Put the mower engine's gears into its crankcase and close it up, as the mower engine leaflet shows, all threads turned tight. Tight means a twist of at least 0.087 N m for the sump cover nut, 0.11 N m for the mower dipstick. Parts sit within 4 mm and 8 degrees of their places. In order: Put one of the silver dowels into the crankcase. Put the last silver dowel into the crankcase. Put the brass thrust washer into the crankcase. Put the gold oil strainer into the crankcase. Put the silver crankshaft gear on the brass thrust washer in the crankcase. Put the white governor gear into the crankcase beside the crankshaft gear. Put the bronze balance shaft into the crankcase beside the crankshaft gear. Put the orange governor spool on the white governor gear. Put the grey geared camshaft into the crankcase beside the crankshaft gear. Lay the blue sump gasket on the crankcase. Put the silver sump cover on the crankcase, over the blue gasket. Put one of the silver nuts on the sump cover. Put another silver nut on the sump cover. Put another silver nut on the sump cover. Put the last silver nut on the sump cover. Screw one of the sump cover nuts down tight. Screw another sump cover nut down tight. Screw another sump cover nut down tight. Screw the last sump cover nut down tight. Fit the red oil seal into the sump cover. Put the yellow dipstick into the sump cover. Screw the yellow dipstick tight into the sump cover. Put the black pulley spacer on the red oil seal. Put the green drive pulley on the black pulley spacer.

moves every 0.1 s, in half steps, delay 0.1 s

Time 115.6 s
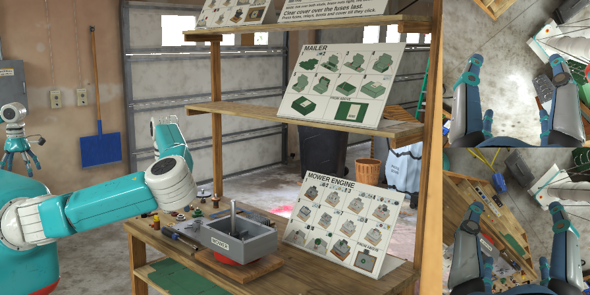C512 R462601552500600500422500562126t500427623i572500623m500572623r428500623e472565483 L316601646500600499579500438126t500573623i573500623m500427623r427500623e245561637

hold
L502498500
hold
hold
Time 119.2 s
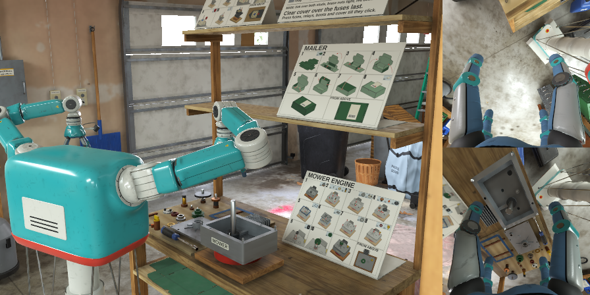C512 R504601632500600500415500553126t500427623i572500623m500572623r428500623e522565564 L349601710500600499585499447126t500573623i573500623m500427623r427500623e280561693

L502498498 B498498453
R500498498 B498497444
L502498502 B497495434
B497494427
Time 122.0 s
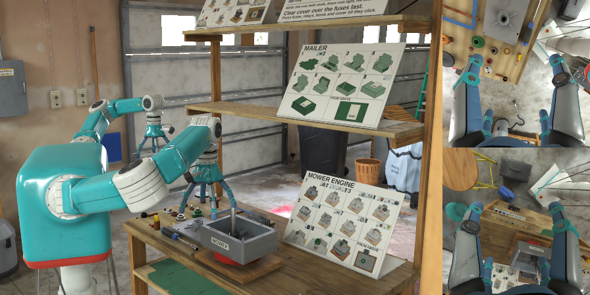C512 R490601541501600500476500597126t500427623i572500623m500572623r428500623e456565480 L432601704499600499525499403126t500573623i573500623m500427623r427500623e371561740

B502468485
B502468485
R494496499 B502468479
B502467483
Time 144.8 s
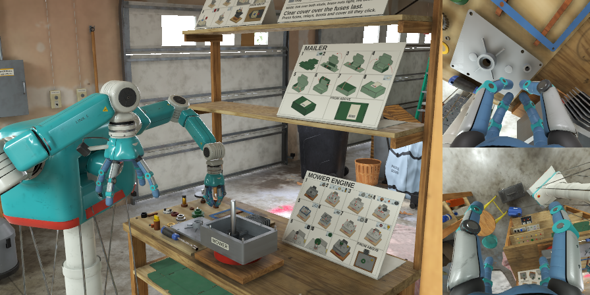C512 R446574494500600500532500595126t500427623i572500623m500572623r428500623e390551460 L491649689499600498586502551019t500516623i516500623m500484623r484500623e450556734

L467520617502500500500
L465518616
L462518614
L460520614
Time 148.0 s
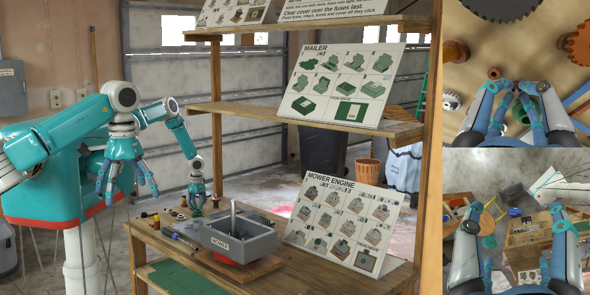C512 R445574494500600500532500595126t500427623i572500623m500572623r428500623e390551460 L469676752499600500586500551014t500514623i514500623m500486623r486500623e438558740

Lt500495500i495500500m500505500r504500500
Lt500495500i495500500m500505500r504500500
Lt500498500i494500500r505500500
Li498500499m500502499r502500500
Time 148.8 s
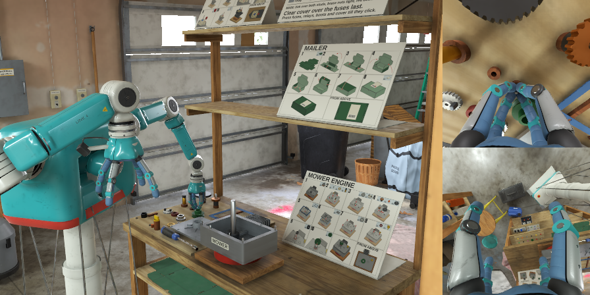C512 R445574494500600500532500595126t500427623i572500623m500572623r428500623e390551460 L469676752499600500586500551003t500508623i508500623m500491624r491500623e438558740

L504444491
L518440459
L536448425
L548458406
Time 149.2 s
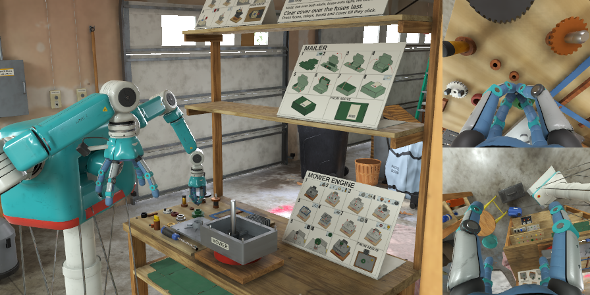C512 R445574494500600500532500595126t500427623i572500623m500572623r428500623e390551460 L471667748500600500586500551002t500507623i507500623m500492623r492500623e437550739

L551466402
L551468400
L550466398
L550466398e536516486
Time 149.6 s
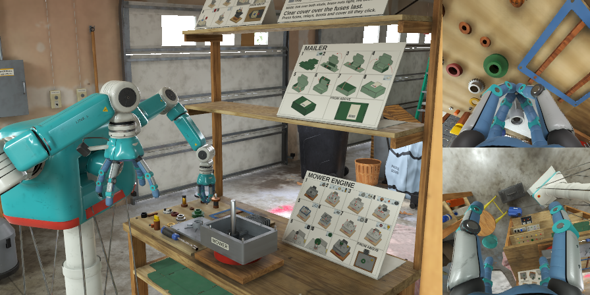C512 R446574494500600500532500595126t500427623i572500623m500572623r428500623e390551460 L483659727499600500586500551002t500507623i507500623m500492623r492500622e439549738

L550468398
L552468397
R498498500 L550468398
L552466397
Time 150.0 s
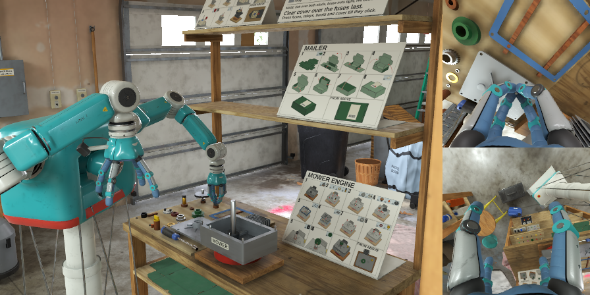C512 R446574494500600500532500595126t500427623i572500623m500572623r428500623e390551460 L495653705499600500586501551002t500507623i507500623m500492623r492500622e447554735

L551468400
L550468398
L550468398
L550468398
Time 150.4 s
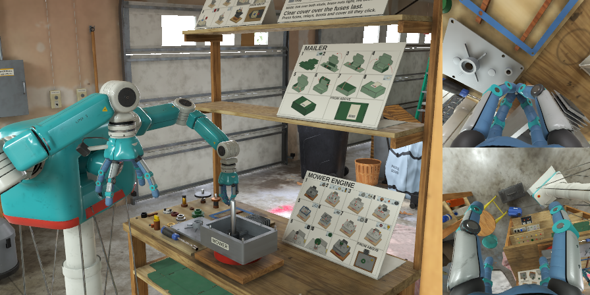C512 R445574494500600500532500595126t500427623i572500623m500572623r428500623e389551460 L507646682499600500586501551002t500507623i507500623m500492623r492500622e460561727

L551468400e563516430
L552468397
L550468398
L550470396
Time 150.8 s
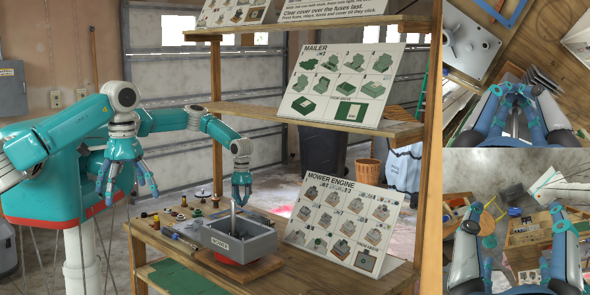C512 R445574494500600500532500595126t500427623i572500623m500572623r428500623e389551460 L519640660499600500586501551002t500507623i507500623m500492623r492500622e474565712

L550474398
L544494407
L537516423
L521534453
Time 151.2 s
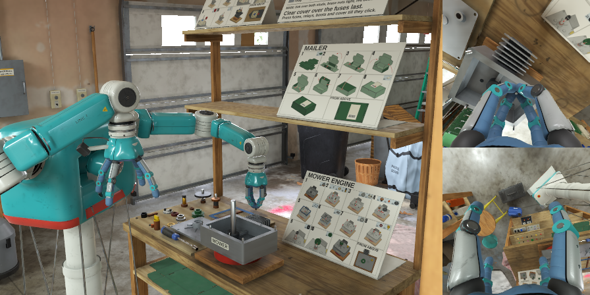C512 R445574494500600500532500595126t500427623i572500623m500572623r428500623e389551460 L531636638499600500586501551002t500507623i507500623m500492623r492500622e485568692

L507538482
L500524500
L498506502
hold
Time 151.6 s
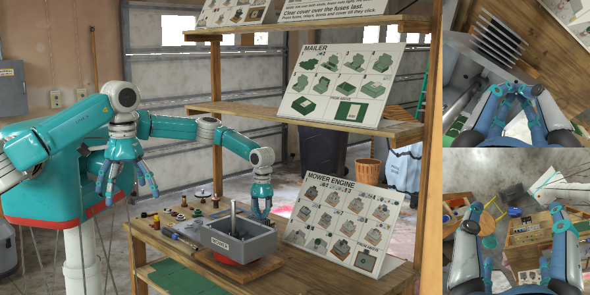C512 R446574494500600500532500595126t500427623i572500623m500572623r428500623e390551460 L534643632499600500586501551002t500507623i507500623m500492623r492500622e487573683

hold
hold
hold
L496496503
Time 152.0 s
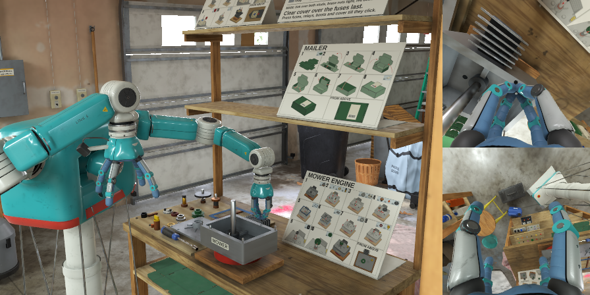C512 R446574494500600500532500595126t500427623i572500623m500572623r428500623e390551460 L534643632499600500586501551002t500507623i507500623m500492623r492500622e487573683

hold
hold
hold
L498508500496500503500
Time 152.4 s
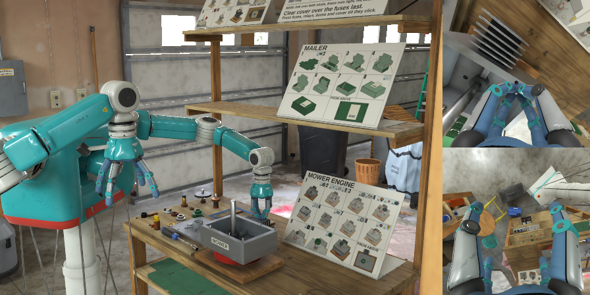C512 R446574494500600500532500595126t500427623i572500623m500572623r428500623e390551460 L534643632499600500586501551002t500507623i507500623m500492623r492500622e486573684

L500518500495500503500
L500516500
L498510500498500500500i482500488
L498510500
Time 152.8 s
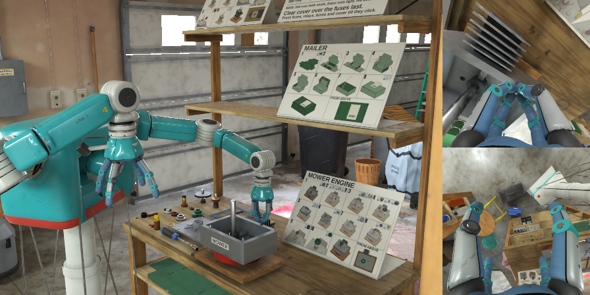C512 R446574494500600500532500595126t500427623i572500623m500572623r428500623e390551460 L534646632498600497586503551002t500507623i507500623m500492623r492500622e486575683

L498510500
hold
L498500500
hold
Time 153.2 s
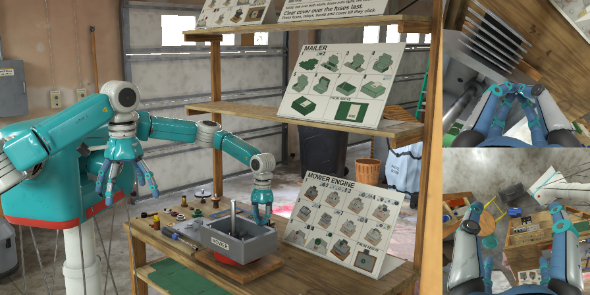C512 R446574494500600500532500595126t500427623i572500623m500572623r428500623e390551460 L534649632497600497586504551002t500507623i507500623m500492623r492500622e486576683

hold
Lt500493496i490500495m500511494r510500495
Lt500499500i499500500m500501500r501500500
Lt500502500i502500500m500499500r499500500
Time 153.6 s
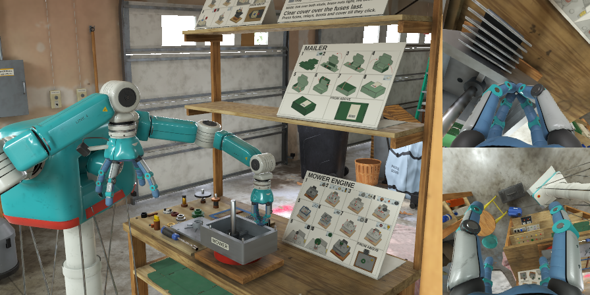C512 R445574494500600500532500595126t500427623i572500623m500572623r428500623e390551460 L534649632498600497586504551003t500508623i507500623m500492623r491500623e486576683

Lt500503500i503500500m500497500r497500500
Lt500504499i504500499m500496499r497500499
Lt500507499i507500499m500493499r493500499
Li508500500m500494500r494500500
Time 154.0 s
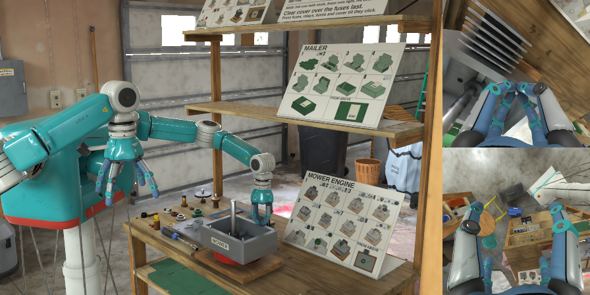C512 R446574494500600500532500595126t500427623i572500623m500572623r428500623e390551460 L534649632498600497586504551009t500511623i510500623m500488623r488500623e486576683

Lt500504500i505500500m500496500r496500500
Li503500501r499500501
Li501500501
L498480502
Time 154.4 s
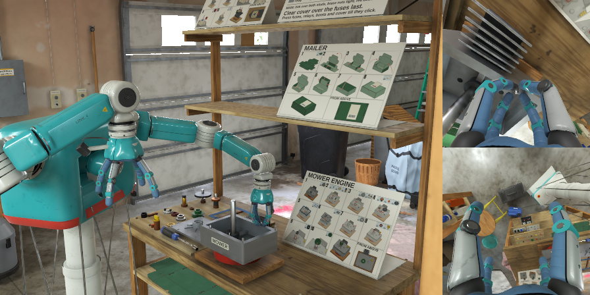C512 R445574494500600500532500595126t500427623i572500623m500572623r428500623e390551460 L534649632498600497586504551019t500516623i516500623m500484623r484500623e486576683

L499452504
L493442528
L486456570500504500500
L476480601500510500500
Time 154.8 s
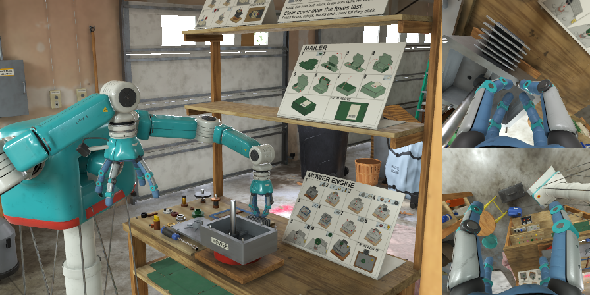C512 R446574494500600500532500595126t500427623i572500623m500572623r428500623e390551460 L533640636498600497586503551019t500517623i517500623m500484623r484500623e486572687

L462502612500514500500
L448514607500514500500
L436522597500516500500
L427528593500518500500
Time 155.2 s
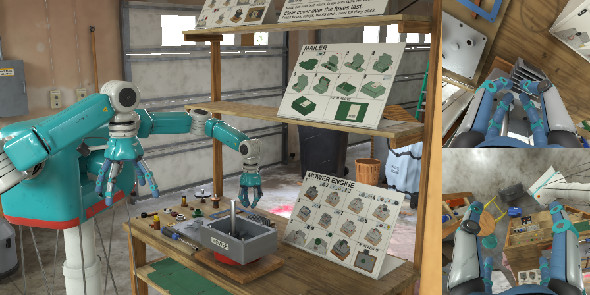C512 R446574494500600500532500595126t500427623i572500623m500572623r428500623e390551460 L524641659498600497591503542019t500517623i517500623m500484623r484500623e477568708

L424532589500518500500
L420534588502518500500
L419534584502518500500
L417534580500518500500
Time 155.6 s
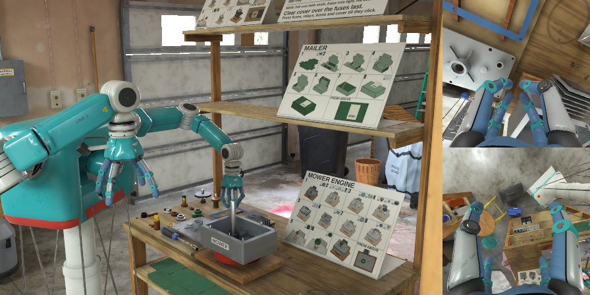C512 R445574494500600500532500595126t500427623i572500623m500572623r428500623e390551460 L507649678498600498596502529019t500517623i517500623m500484623r484500623e463564724

L412534577500520500500
L409534574500520498500
L408532570500518498500
L403532565502518500500
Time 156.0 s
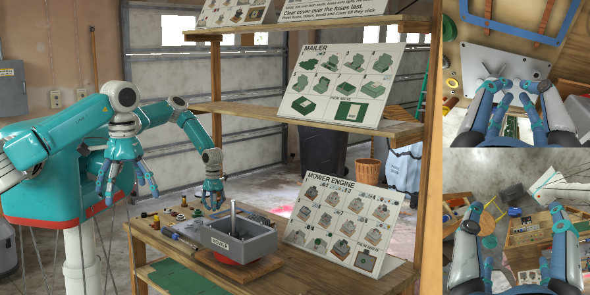C512 R445574494500600500532500595126t500427623i572500623m500572623r428500623e390551460 L487656695499600498599501514019t500517623i517500623m500484623r484500623e450558734

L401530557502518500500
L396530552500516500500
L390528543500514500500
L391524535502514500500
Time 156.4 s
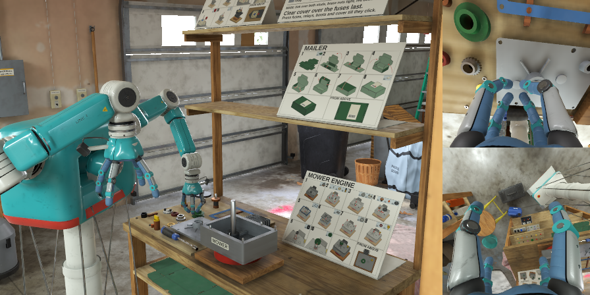C512 R445574494500600500532500595126t500427623i572500623m500572623r428500623e390551460 L465663707499600499600501501019t500517623i517500623m500484623r484500623e439551738

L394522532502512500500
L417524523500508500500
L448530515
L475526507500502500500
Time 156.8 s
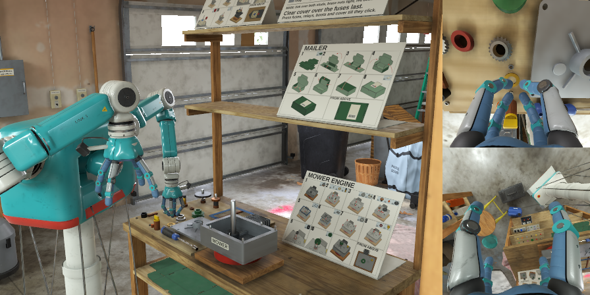C512 R445574494500600500532500595126t500427623i572500623m500572623r428500623e390551460 L444669712499600500600501494019t500517623i517500623m500484623r484500623e435549740

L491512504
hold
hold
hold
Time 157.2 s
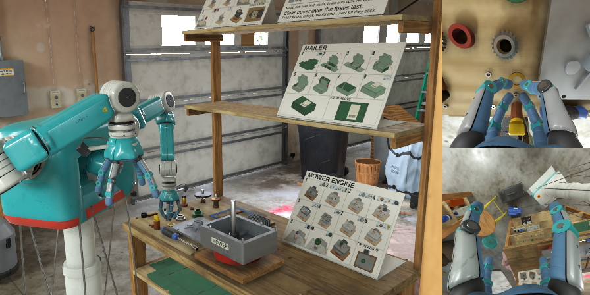C512 R445574494500600500532500595126t500427623i572500623m500572623r428500623e390551460 L442672713499600500600501493019t500517623i517500623m500484623r484500623e435552740

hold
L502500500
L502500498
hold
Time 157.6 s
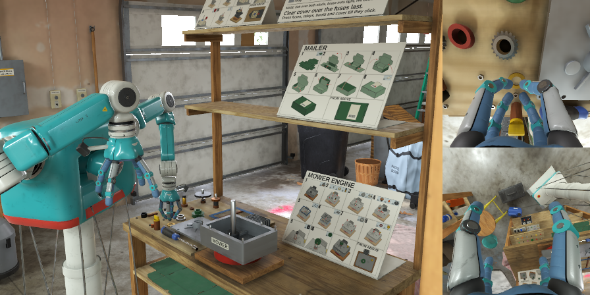C512 R445574494500600500532500595126t500427623i572500623m500572623r428500623e390551460 L442672712499600500600501493019t500517623i517500623m500484623r484500623e435552740

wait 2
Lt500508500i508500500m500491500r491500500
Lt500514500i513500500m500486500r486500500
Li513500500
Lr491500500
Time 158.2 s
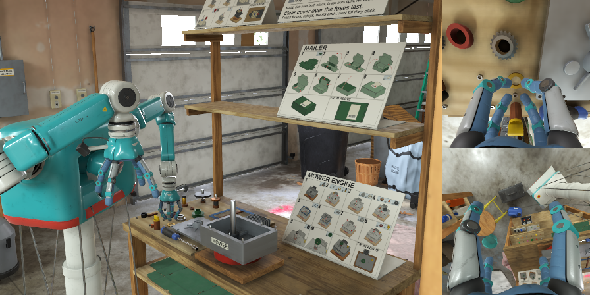C512 R445574494500600500532500595126t500427623i572500623m500572623r428500623e390551460 L442672712499600500600501493031t500523623i522500623m500478623r479500623e435552740

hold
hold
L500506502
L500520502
